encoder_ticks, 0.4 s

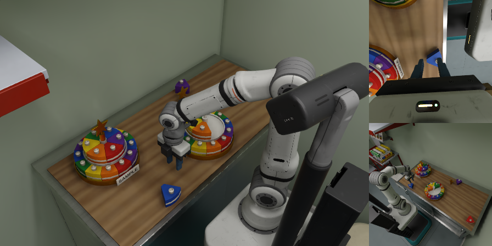R joints -24 -3 132 -1 51 114, 361 131 1058, 0 -1 -100, -100 -1 0, 35. Torso joints 511. Base. Camera -180 646 1941, 51 -53 -68, -72 -69 0
1778,2012,3547,2041,2632,3342,35,511,0,0,2048

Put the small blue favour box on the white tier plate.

1684,2071,3596,2048,2525,3432,35,511,0,0,2048
